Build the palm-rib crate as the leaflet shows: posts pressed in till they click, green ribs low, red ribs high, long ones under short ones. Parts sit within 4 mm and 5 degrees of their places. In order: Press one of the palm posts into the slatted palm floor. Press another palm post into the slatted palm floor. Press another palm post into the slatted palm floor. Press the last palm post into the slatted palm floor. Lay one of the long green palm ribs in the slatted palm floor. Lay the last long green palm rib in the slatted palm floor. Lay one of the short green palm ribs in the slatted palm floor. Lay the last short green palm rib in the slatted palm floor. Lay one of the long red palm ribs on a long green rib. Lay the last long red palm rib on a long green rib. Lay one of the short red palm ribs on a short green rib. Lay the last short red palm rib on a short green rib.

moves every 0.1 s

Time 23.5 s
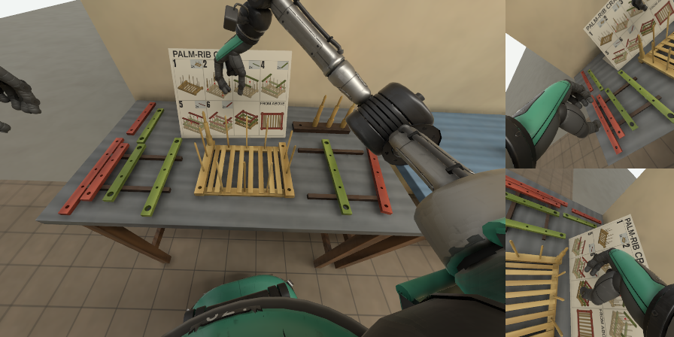C551 R489561374510599494414512550032t515524624i524570625m506570625r490540566l479539559e561544313 L393549316500600500489500401039t515480624i521426625m504426625r488425622l473423609e373533216 E486544

R543503514500513500500e529502495
R543504514499513500500e527500495
R544503513499512500500
R544504513500512500500
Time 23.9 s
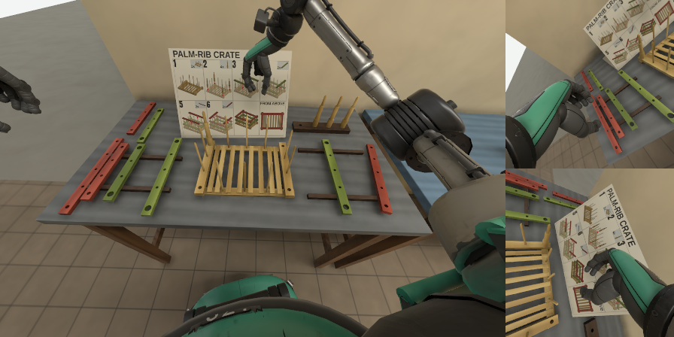C551 R507562380508599492425512565032t515523624i524570625m506570625r490540566l479539559e572545311 L393549316500600500489500401039t515480624i521426625m504426625r488425622l473423609e373533216 E486544

R543503514500512499500
R543504514500512499500
R543503514500512500500
R544503514500513500500
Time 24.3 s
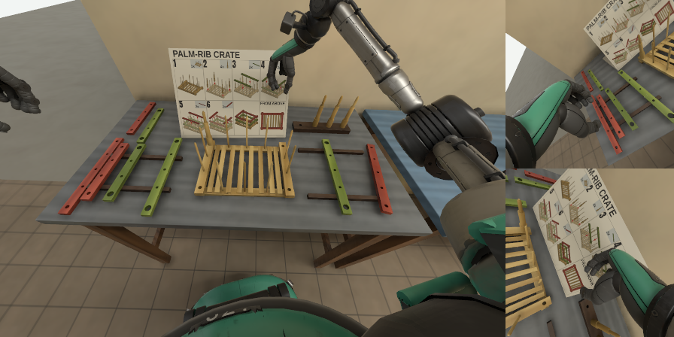C551 R525564386507599491438512578032t515523624i524570625m506570625r490540566l479539559e581545308 L393549316500600500489500401039t515480624i521426625m504426625r488425622l473423609e373533216 E486544

R544503514500513500500
R543504514500512499500
R543504514500512499500
R543503513501512500500
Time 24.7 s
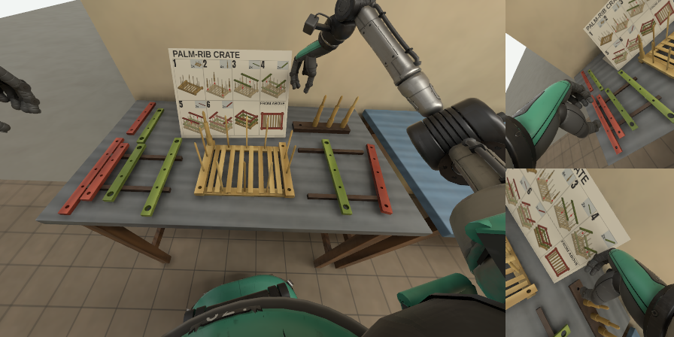C551 R544566392505599489453512588032t515523624i524570625m506570625r490540566l479539559e586545306 L393549316500600500489500401039t515480624i521426625m504426625r488425622l473423609e373533216 E486544

R544503513501512500500e512494495
R544503513500512499500
R541502513500512499500
R532503510500510500500
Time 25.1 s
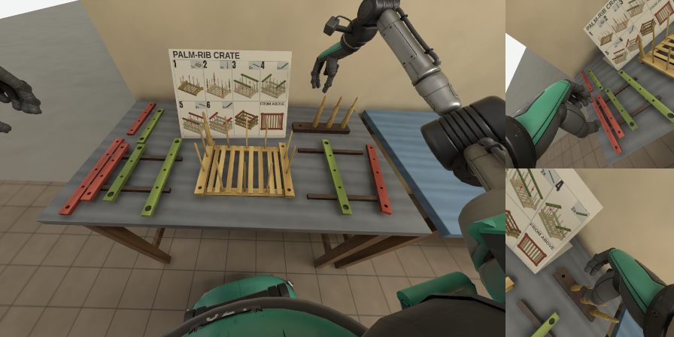C551 R562567398504599488470512595032t515523624i524570625m506570625r490540566l479539559e590543304 L393549317500600500489500401039t515480624i521426625m504426625r488425622l473423609e373533217 E486544

R522502508501507500500
R513501504
R507500502500502499500
hold
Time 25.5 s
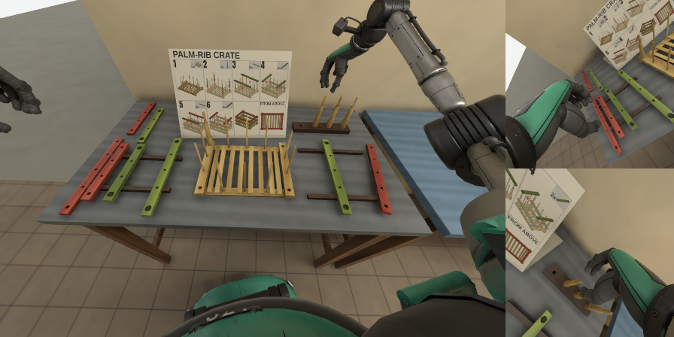C551 R569568400503599489476512596032t515523624i524570625m506570625r490540566l479539559e590542304 L393549317500600500489500401039t515480624i521426625m504426625r488425622l473423609e373533216 E486544

R500499500500500500500
hold
hold
R500510499
R499522498
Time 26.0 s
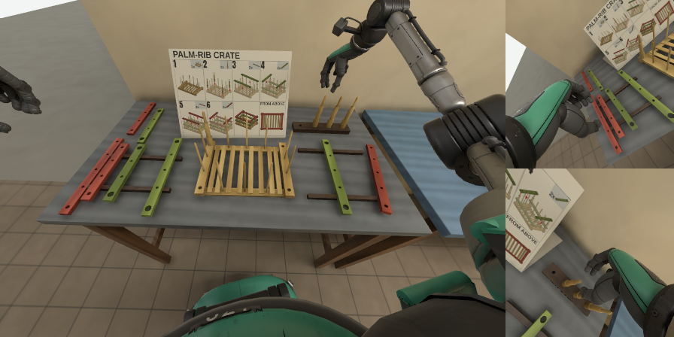C551 R569569400503599488476512596032t515523624i524570625m506570625r490540566l479539559e590543304 L393549317500600500489500401039t515480624i521426625m504426625r488425622l473423609e373533216 E486544

R499534498
R500540499
R500543500
R500541500
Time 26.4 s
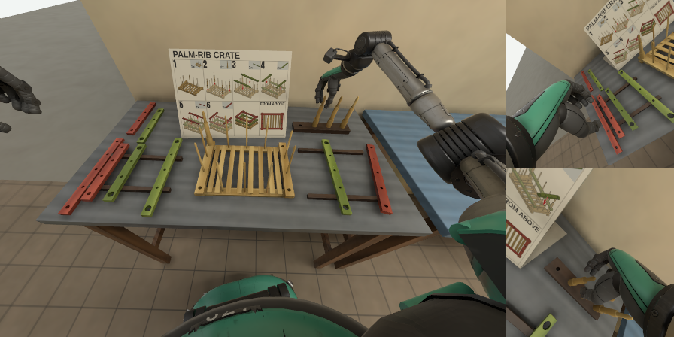C551 R568585400503599488477512596032t515523624i524570625m506570625r490540566l479539559e592549301 L393549317500600500489500401039t515480624i521426625m504426625r488425622l473423609e373533216 E486544

R500534499
R500524499
R500512500
R500504500
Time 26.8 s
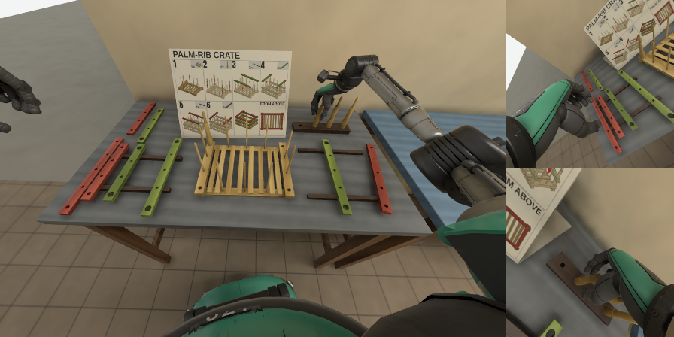C551 R568596400503599488476512596032t515523624i524570625m506570625r490540566l479539559e591554300 L393549317500600500489500401039t515480624i521426625m504426625r488425622l473423609e373533216 E486544

hold
hold
Rt500503500i500497500m500497500
Rt500508500i500491500m500492500
Rt500512500i500488500m500488500
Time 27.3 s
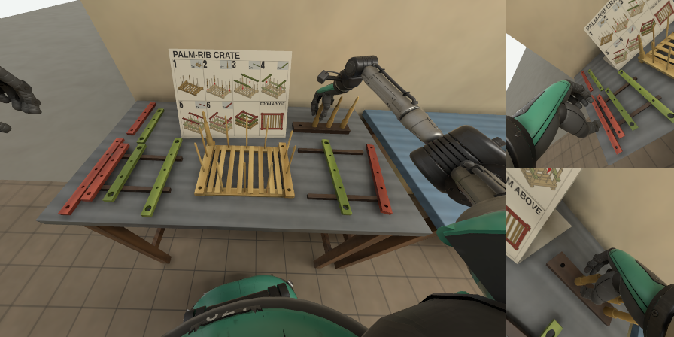C551 R568596400503599488477512596025t515527624i524566626m506567625r490540566l479539559e592554300 L393549317500600500489500401039t515480624i521426625m504426625r488425622l473423609e373533216 E486544

Rt500502500i500499500m500499500
Rt501506499i499497499m500497499r500500499l500501499
Rt500503500i500497500m500496500r500500501l500501500
Rm500495500
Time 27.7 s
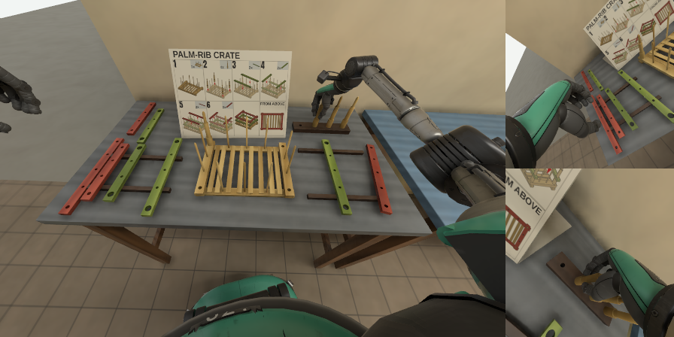C551 R568596400503599488477512596011t515534624i524560625m507560625r490540566l478539559e592554300 L393549317500600500489500401039t515480624i521426625m504426625r488425622l473423609e373533216 E486544

Rt500499500i500500499m499500500
Rt501506498i499499499m500499499r500500499l501500499
Rt501512496i499496498m500497497r500500497l500500497
Rt501513495i499494498m500495497l501500497
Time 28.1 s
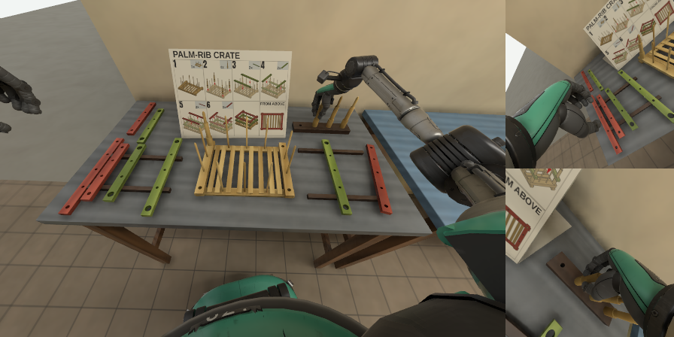C551 R568596400503599488477512596010t515535624i524559625m506560625r490540566l479540559e592554300 L393549317500600500489500401039t515480624i521426625m504426625r488425622l473423609e373533216 E486544

Rt501511496r500500497
Rt500506499i499495499m500495499r500500497l501501498
Rt500506499r500500497l500500498
Rr500500497l500500498
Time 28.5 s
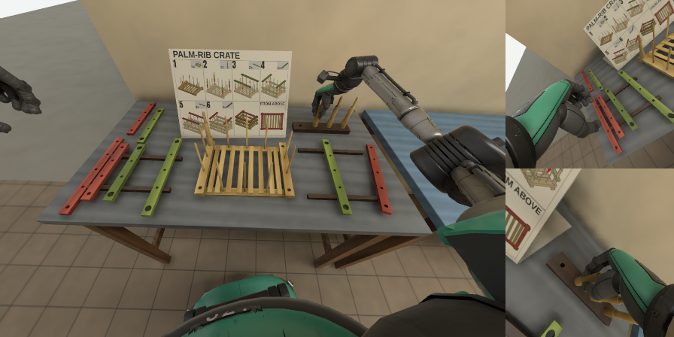C551 R568596400503599489477512596009t515535624i524558625m507559625r490540562l479540555e592554300 L393549317500600500489500401039t515480624i521426625m504426625r488425622l473423609e373533216 E486544

R500499500i499497499r500500497l500500498
R500493500
R500484500t501508497m499497498r500501497l500501498
R500475500e503489502
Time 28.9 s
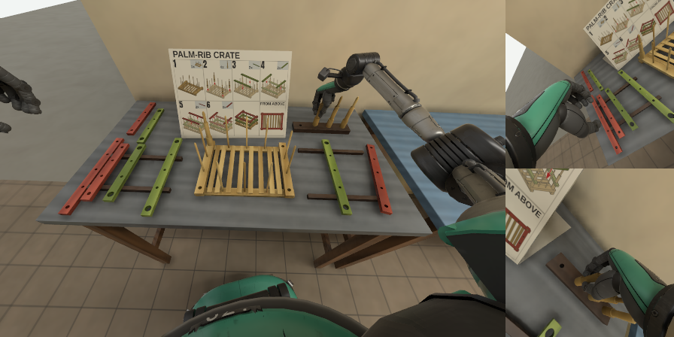C551 R568593400503599489477512596009t515535624i523558625m506559625r490540558l479541553e592553300 L393549317500600500489500401039t515480624i521426625m504426625r488425622l473423609e373533216 E486544

R500468500
R500458500r499501499l500501499
R498451499
R491449494500501500500
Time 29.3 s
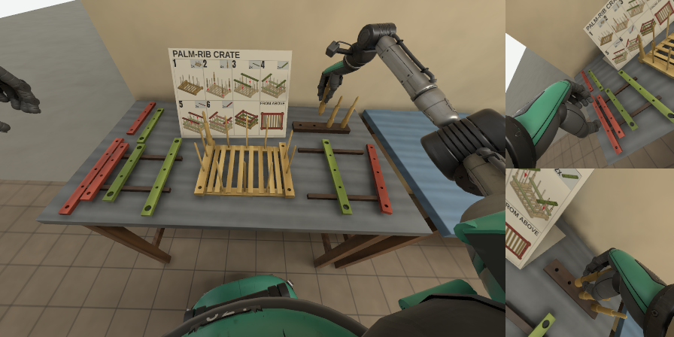C551 R568577400503599489477512597008t515536623i523559625m506559625r490542557l478542551e592546302 L393549316500600500489500401039t515480624i521426625m504426625r488425622l473423609e373533216 E486544

R483453487t500507498i499495498r500502499
R472465478500502500500
R463479472500503500500t500509497m500495498
R458491468499503500500t501511497i499494498e506502496
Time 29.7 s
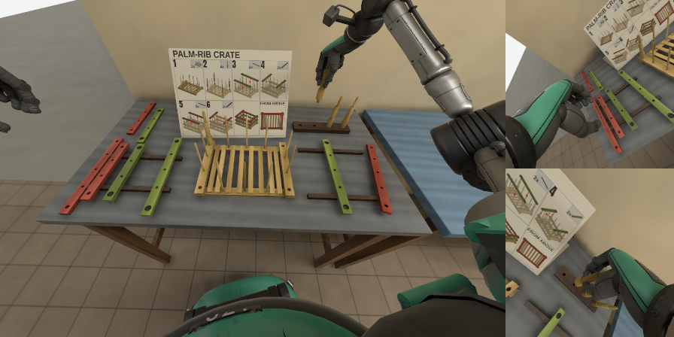C551 R557562391503599489480511597008t515536623i523558625m506559625r490543556l478542551e594543302 L393549316500600500489500401039t515480624i521426625m504426625r488425622l473423609e373533217 E486544

R456496467499503500500m500494498
R455498467499503500500
R455499467499503501500t501511496
R455498467499503501500
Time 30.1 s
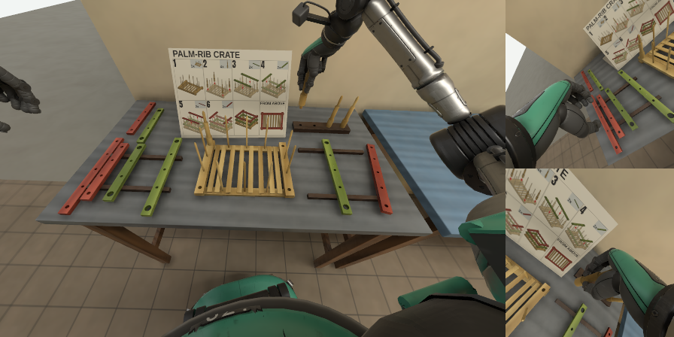C551 R541560379503599489484511598008t515536624i523558625m506559625r490543556l478542551e594545301 L393549316500600500489500401039t515480624i521426625m504426625r488425622l473423609e373533216 E486544

R455498466499503500500
R456498466499503500500
R456498467e484501509
R456498467500502500500e480500510
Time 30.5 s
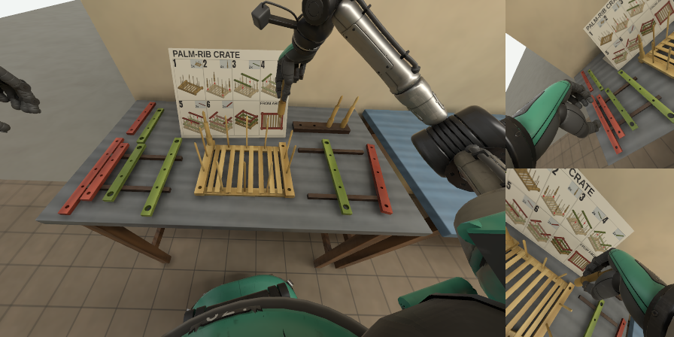C551 R520559363502599488488512599008t515536623i523558625m506559625r490543556l478542551e588547304 L393549316500600500489500401039t515480624i521426625m504426625r488425622l473423609e373533217 E486544

R456497467500503500500e476500512
R456497467499503501500e475495512
R456498467499503500500e477486512
R456496467500503500500e477475512
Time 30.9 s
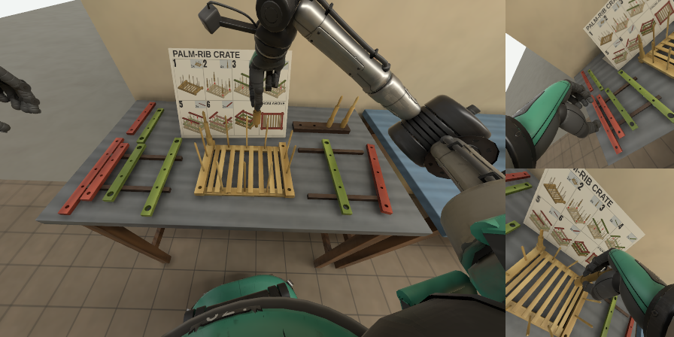C551 R502558349501599488493512599008t515536623i523558625m506559625r490543556l478542551e578544309 L393549316500600500489500401039t515480624i521426625m504426625r488425622l473423609e373533216 E486544

R456497467500503500500e476470511
R456497467499503501500e472468510
R456497467499503501500e468467508
R457499467499503500500e465466505
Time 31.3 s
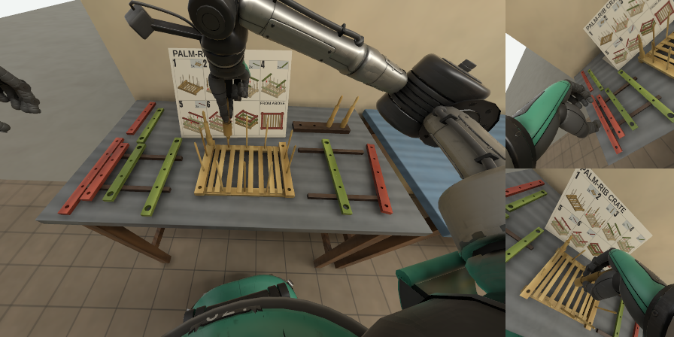C551 R485557337500599488497512599008t515536623i523558625m506559625r490543556l478542551e566531314 L393549316500600500489500401039t515480624i521426625m504426625r488425622l473423609e373533217 E486544

R458500468500503500500e463464501
R461509470500503500500e464475499
R465520473500503501500e466493499
R475532481e474509500
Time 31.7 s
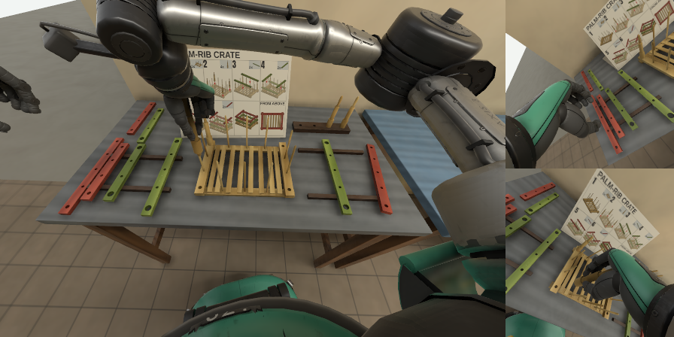C551 R468560324501599488501511599008t515536623i523558625m506559625r490543556l478542551e551521314 L393549317500600500489500401039t515480624i521426625m504426625r488425622l473423609e373533217 E486544

R485540489e485517501
R494543495499500500500e493519501
R499541498 L501499500
R501533500
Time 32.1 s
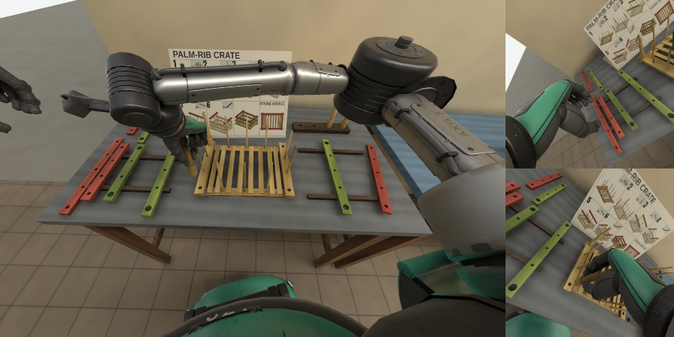C551 R462579319500599488502512599008t515536623i523558625m506559625r490543556l478542551e546529314 L393549317500600500489500401039t515480624i521426625m504426625r488425622l473423609e373533216 E486544

R501524499
R500513500
R500506500
R500503500
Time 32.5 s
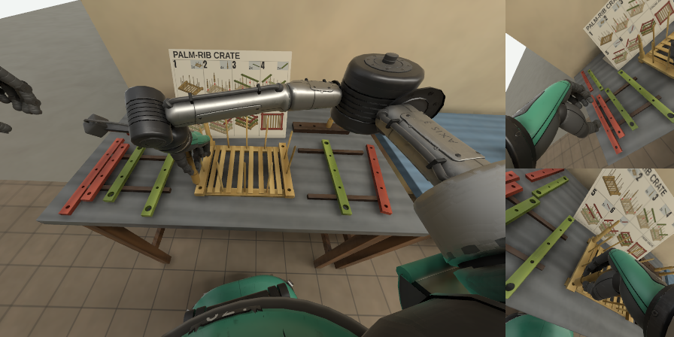C551 R462586319500599488502512599008t515536623i523558625m506559625r490543556l478542551e546532314 L393549317500600500489500401039t515480624i521426625m504426625r488425622l473423609e373533216 E486544

hold
hold
hold
R502501499503500500500
